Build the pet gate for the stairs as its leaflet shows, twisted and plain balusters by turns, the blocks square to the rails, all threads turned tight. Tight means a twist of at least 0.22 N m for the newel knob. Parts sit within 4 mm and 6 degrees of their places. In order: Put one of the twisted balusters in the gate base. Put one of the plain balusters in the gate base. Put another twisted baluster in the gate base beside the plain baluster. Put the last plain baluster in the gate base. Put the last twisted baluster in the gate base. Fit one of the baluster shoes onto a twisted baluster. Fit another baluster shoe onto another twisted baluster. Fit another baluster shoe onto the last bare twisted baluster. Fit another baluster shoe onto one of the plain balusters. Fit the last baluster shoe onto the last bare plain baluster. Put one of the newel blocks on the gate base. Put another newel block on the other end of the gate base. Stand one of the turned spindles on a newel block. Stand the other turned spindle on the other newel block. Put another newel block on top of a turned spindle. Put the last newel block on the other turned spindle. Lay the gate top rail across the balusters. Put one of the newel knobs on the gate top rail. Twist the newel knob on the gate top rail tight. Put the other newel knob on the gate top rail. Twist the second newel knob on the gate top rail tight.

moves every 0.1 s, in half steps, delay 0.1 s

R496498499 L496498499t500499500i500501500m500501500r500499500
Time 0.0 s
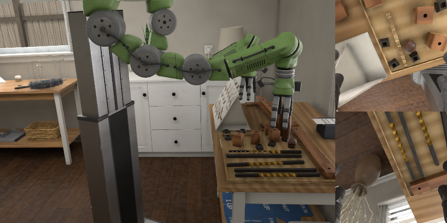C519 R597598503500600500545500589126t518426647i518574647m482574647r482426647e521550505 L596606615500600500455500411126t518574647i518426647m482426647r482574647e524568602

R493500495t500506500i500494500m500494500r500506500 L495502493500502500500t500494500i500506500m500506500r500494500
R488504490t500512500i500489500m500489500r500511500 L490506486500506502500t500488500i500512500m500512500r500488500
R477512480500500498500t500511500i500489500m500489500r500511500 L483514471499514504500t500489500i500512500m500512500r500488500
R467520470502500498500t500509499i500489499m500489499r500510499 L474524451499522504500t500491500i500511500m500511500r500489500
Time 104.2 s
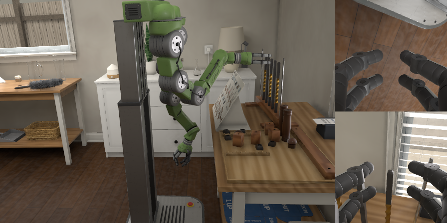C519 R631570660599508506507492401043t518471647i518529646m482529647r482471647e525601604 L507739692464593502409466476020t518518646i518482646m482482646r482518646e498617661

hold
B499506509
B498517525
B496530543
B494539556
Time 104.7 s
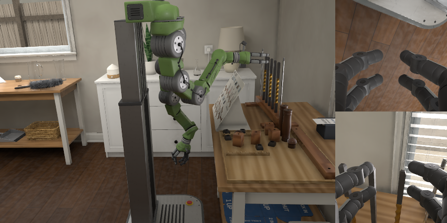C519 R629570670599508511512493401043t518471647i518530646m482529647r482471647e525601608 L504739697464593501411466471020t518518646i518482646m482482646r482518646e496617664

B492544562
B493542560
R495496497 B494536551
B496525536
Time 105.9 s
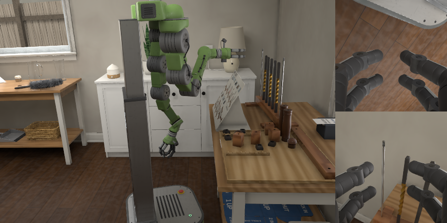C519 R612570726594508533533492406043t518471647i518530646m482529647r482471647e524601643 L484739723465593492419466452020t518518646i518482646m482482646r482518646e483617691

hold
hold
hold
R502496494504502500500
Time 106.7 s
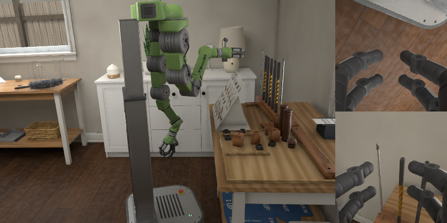C519 R614568722595507530530501404043t518471647i518530646m482529647r482471647e525601643 L484739723465593492419466452020t518518646i518482646m482482646r482518646e483617691

R532472443534518505500
R533470438536518504500
R533472438534518505500
R531472437534518503500
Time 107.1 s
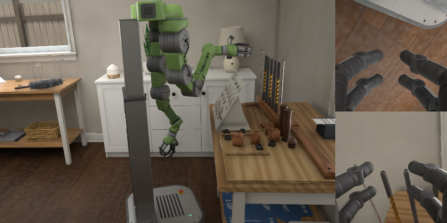C519 R621563710598504519517525405043t518471647i518530646m482529647r482471647e527601642 L484739723465593492419466452020t518518646i518482646m482482646r482518646e483617691

R527472437536518500500
R527474437536518500500
R525474437534518501500
R523476437534516501500
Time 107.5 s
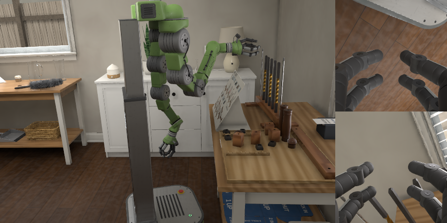C519 R628557697600502507505549413043t518471647i518530646m482529647r482471647e530601640 L484739723465593492419466452020t518518646i518482646m482482646r482518646e483617691

R521478437536516498500
R519478437536516498500
R519480437536516498500
R517482439536516498500
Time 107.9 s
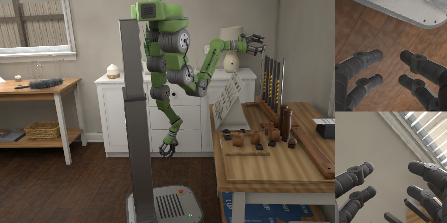C519 R633553683600501496496570429043t518471647i518530646m482529647r482471647e533600639 L484739723465593492419466452020t518518646i518482646m482482646r482518646e483617691

R515486439536516496500
R511486439536516496500
R511488439536514496500
R510490444536514494500
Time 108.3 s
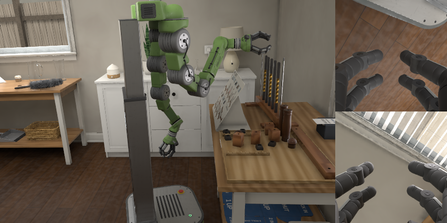C519 R636550671599502485491586451043t518471647i518530646m482529647r482471647e535600637 L484739723465593492419466452020t518518646i518482646m482482646r482518646e483617691

R508494444536514494500
R508496444536514494500
R508498446536514494500
R506500448536514494500
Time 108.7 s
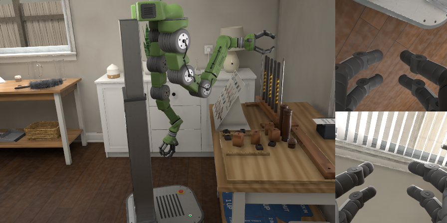C519 R639549659597503476491597476043t518471647i518530646m482529647r482471647e537600635 L484739723465593492419466452020t518518646i518482646m482482646r482518646e483617691

R504500448536514494500
R504504448536514494500
R502506450536514492500
R502510450536514492500
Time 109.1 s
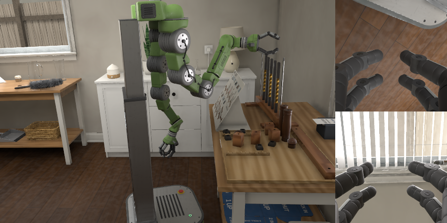C519 R640550648595506468495600503043t518471647i518530646m482529647r482471647e539601633 L484739723465593492419466452020t518518646i518482646m482482646r482518646e483617691

R502512452536512492500
R500514452536512492500
R498514454536514492500
R498518454536516492500
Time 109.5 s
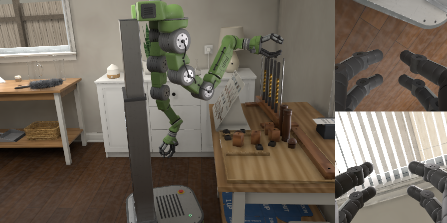C519 R640553637592510462502595530043t518471647i518530646m482529647r482471647e540602630 L484739723465593492419466452020t518518646i518482646m482482646r482518646e483617691

R498520454536514490500
R498522454536514492500
R496524456536514492500
R494526456536516492500
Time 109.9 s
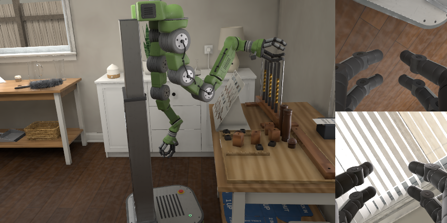C519 R640558628588516456512584553043t518471647i518530646m482529647r482471647e540603627 L484739723465593492419466452020t518518646i518482646m482482646r482518646e483617691

R494530456536516492500
R494532456534516493500
R492532458534518493500
R490532458534518493500
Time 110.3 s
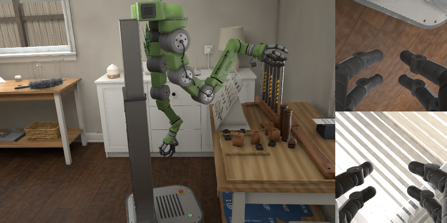C519 R639565619584523451524567571043t518471647i518530646m482529647r482471647e540605623 L484739723465593492419466452020t518518646i518482646m482482646r482518646e483617691

R488536458534518493500
R488540460534518493500
R488540462534518493500
R486540465534520493500
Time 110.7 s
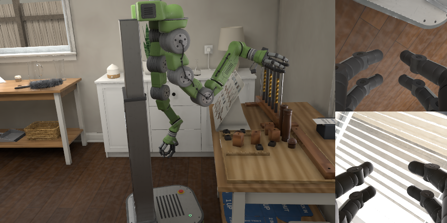C519 R637573610579531447537546581043t518471647i518530646m482529647r482471647e538607620 L484739723465593492419466452020t518518646i518482646m482482646r482518646e483617691

R487542469534520495500
R487544471534520495500
R485546471534520495500
R483548473534520497500
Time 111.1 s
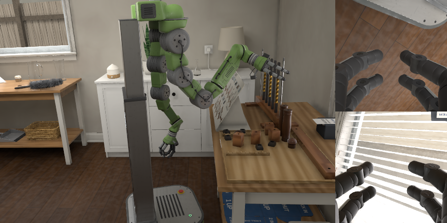C519 R634583603572541445551523583043t518471647i518530646m482529647r482471647e537609617 L484739723465593492419466452020t518518646i518482646m482482646r482518646e483617691

R481548477532520497500
R481548481532520499500
R481550485532520499500
R481552487534522499500
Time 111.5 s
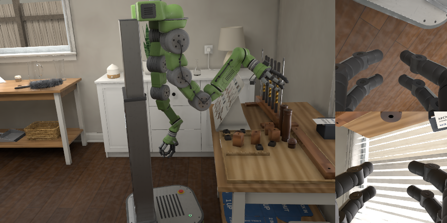C519 R631594599565553446563502578043t518471647i518530646m482529647r482471647e535610614 L484739723465593492419466452020t518518646i518482646m482482646r482518646e483617691

R480552491534522501500
R478550493532522501500
R478550495532522501500
R478552499532522503500
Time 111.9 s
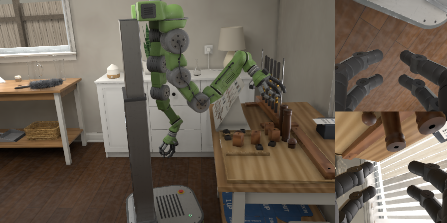C519 R627606597557565450575484565043t518471647i518530646m482529647r482471647e533612612 L484739723465593492419466452020t518518646i518482646m482482646r482518646e483617691

R476552501532522505500
R474550505530522505500
R474550507530522505500
R472548511530524507500
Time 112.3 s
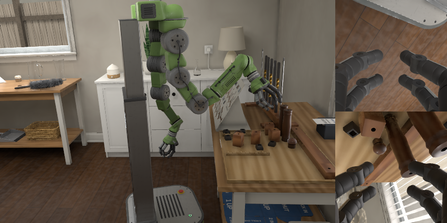C519 R621617598548577458584473546043t518471647i518530646m482529647r482471647e531613610 L484739723465593492419466452020t518518646i518482646m482482646r482518646e483617691

R473546513530524509500
R473546515530524509500
R471546517530524509500
R469544521530524511500
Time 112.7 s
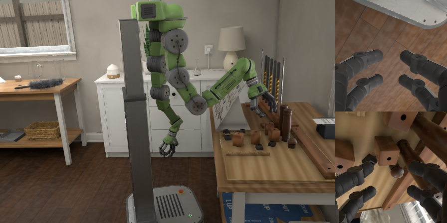C519 R616628601536588469592470524043t518471647i518530646m482529647r482471647e529614608 L484739723465593492419466452020t518518646i518482646m482482646r482518646e483617691

R467540525528522511500
R465538530529522513500
R463536534529522515500
R462534540529522517500
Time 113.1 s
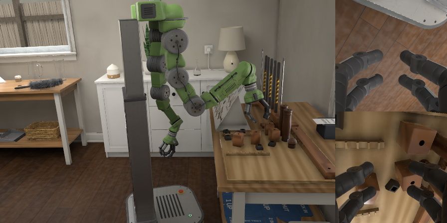C519 R608637608524596484597476502043t518471647i518530646m482529647r482471647e527615607 L484739723465593492419466452020t518518646i518482646m482482646r482518646e483617691

R460532546529520517500
R458528550527518517500
R458524550525514517500
R462518546523510515500
